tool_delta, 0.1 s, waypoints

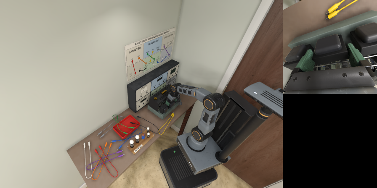R 286 922 889, -7 99 10, -80 0 -60, 87. Base. Camera 1039, 1 68 73, 100 -1 0

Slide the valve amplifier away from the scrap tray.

R497485490500498508487 B500500501
